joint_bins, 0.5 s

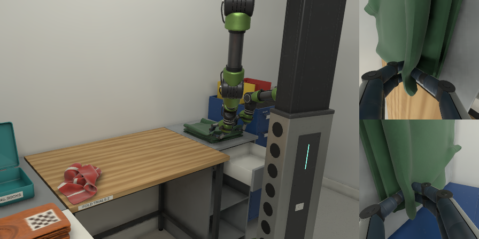R joints -6 3 69 1 -66 -8, 566 -157 869, 71 17 -68, 66 16 73, 4, tips 0 -26 143, 12 -5 144, -12 -6 144. L joints -35 6 62 -6 -63 51, 502 32 844, 71 17 -69, -67 -16 -73, 2, tips 0 -7 141, 12 -27 146, -12 -26 146. Torso joints 842. Base. Camera -1100 1046 1497, 86 -42 -28, -43 -90 3

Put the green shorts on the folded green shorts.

128 127 129 128 128 128 0 128 128 128 128 128 128 128 128 128 127 127 129 128 128 130 0 128 128 128 128 128 128 128 128 128 128 128 128 128
